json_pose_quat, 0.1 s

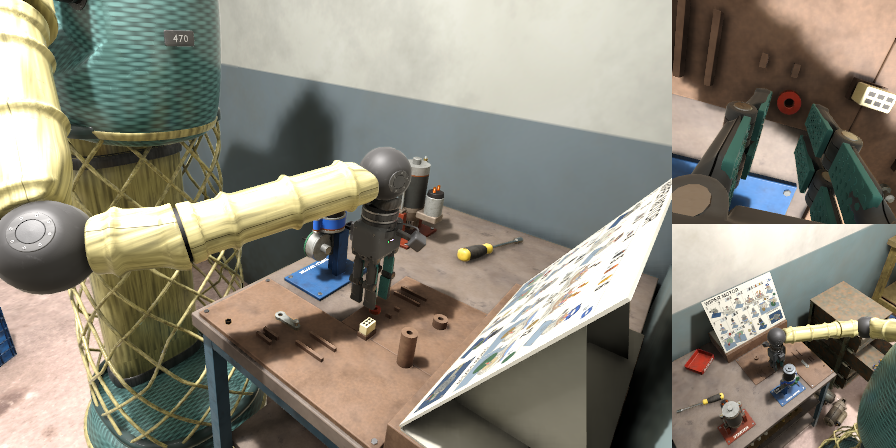R 642 87 39, 0 0 -100, 1 -100 0, 33. Base. Camera 1003 -466 490, -57 69 -43, 75 66 6
{"arm": {"position": [0.642, 0.087, 0.039], "rotation": [0.001, 1.000, 0.005, 0.000], "gripper": 0.033}, "base": [0.000, 0.000, 0.000]}

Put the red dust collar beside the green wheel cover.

{"arm": {"position": [0.643, 0.087, 0.032], "rotation": [0.001, 1.000, 0.005, 0.001]}}
